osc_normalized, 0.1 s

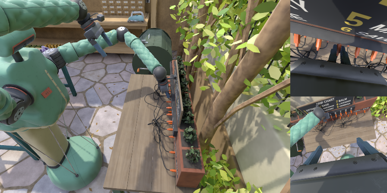R 554 35 1381, 50 0 -87, 1 -100 0, 110. L 908 165 960, 35 0 -94, 1 -100 0, 13. Base. Camera 817 -718 1761, -7 73 -68, 100 8 -1

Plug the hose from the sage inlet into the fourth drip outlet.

[0.005, -0.001, -0.002, 0.000, 0.000, 0.000, -1.00, 0.001, 0.000, -0.006, -0.006, -0.028, 0.001, 1.00, 0.000, 0.000, 0.000]
